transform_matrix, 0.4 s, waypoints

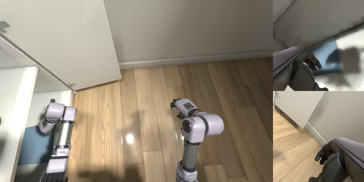R 350 -222 354, 0 0 -100, 94 34 0, 40, tips 15 19 124, 23 74 125, 5 74 125, -13 74 122, -34 75 109. L 320 510 226, -2 7 -100, 49 -87 -8, 48, tips 15 -16 124, 23 -78 125, 5 -79 125, -14 -79 122, -35 -79 109. Base. Camera 216 -2 1020, 36 -1 -93, -4 -100 0
right matrix: -0.344 0.939 0.000 0.350 0.939 0.344 -0.002 -0.222 -0.002 -0.001 -1.000 0.354; gripper: 0.040; thumb: 0.015 0.019 0.124; index: 0.023 0.074 0.125; middle: 0.005 0.074 0.125; ring: -0.013 0.074 0.122; little: -0.034 0.075 0.109
left matrix: 0.871 0.490 -0.024 0.320 0.491 -0.868 0.074 0.510 0.015 -0.076 -0.997 0.226; gripper: 0.048; thumb: 0.015 -0.016 0.124; index: 0.023 -0.078 0.125; middle: 0.005 -0.079 0.125; ring: -0.014 -0.079 0.122; little: -0.035 -0.079 0.109
base: 0.000 0.000 0.000

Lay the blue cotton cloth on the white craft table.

right matrix: -0.344 0.939 0.000 0.350 0.939 0.344 -0.003 -0.222 -0.003 -0.001 -1.000 0.354; gripper: 0.041; index: 0.023 0.074 0.126; middle: 0.005 0.074 0.126; ring: -0.014 0.074 0.122
left matrix: 0.725 0.689 -0.014 0.307 0.688 -0.723 0.064 0.596 0.034 -0.056 -0.998 0.154; thumb: 0.015 -0.015 0.124; index: 0.024 -0.078 0.126; middle: 0.005 -0.079 0.126; little: -0.035 -0.080 0.109
